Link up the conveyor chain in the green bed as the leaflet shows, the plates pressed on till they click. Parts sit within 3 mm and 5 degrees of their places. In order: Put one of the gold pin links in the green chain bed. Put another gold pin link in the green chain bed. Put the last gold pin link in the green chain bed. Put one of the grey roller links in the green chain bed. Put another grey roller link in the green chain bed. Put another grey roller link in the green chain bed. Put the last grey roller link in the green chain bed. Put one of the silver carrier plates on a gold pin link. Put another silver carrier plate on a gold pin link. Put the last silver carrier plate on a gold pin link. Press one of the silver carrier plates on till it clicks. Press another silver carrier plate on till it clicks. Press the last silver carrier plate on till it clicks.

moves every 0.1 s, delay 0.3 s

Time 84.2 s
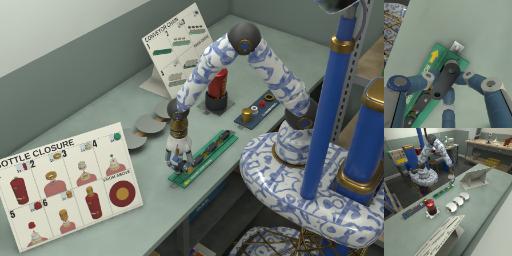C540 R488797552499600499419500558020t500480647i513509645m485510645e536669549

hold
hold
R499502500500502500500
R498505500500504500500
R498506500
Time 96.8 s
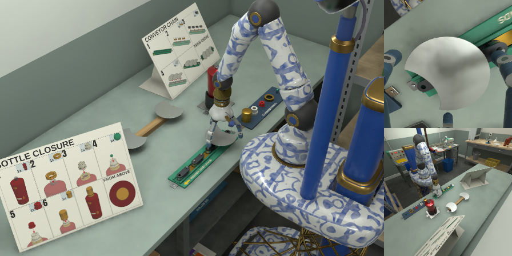C540 R526801601500600500401500513140t500422646i566538648m431540647e554665580

R463489530
R461493532500499500500i498499501
R461495533
R462496533
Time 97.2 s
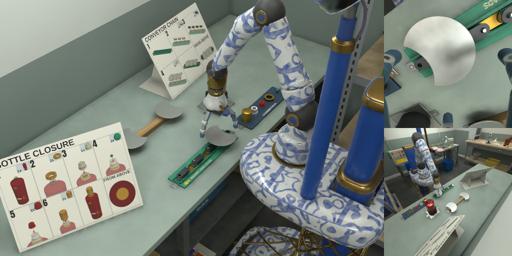C540 R518792607500600500401500512142t500421646i571541646m431539647e556663578

R461498533500499501500
R461499533
R461501532
R461503532501499500500
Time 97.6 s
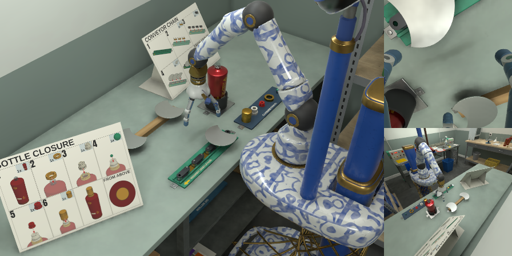C540 R502789621501600499401501511142t500421646i569540646m431540647e549671585

R462506531
R466508529501499501500
R473511523
R482513516
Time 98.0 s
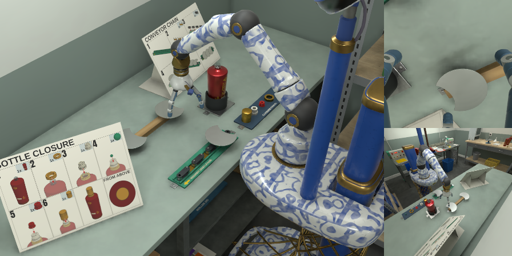C540 R486789634501600499400501510142t500422646i569540647m431540647e540683593

R490511509
hold
hold
hold
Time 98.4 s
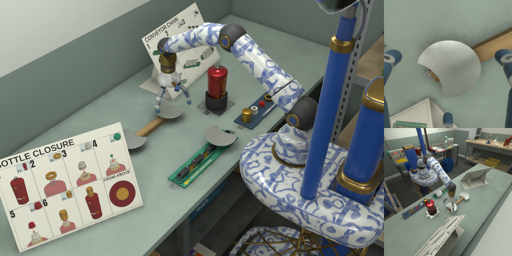C540 R475794644501600499400501509142t500422646i569540647m431540647e533697599

hold
R500506500500501500500
R501513501500502500500
R501520501500502500500
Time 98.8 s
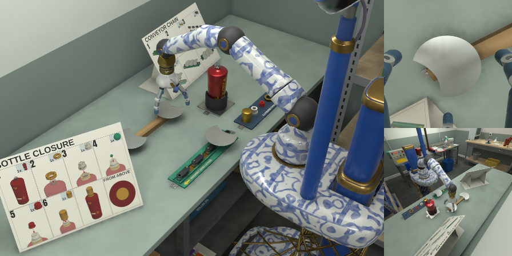C540 R474795645500600500400500509142t500422646i569540647m431540647e532699600

R501521501500502500500
R500516500
R500510500
R500504500
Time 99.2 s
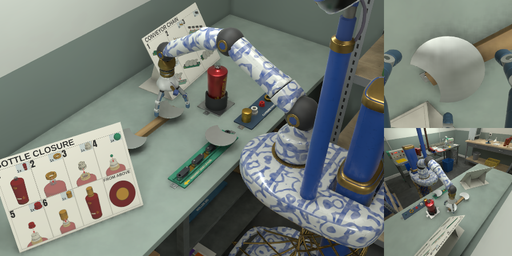C540 R474800645500600500401500511142t500422646i569540647m431540647e531701600

hold
hold
Rt500506500i495497500m504498499
Rt500512500i490494500m509495499
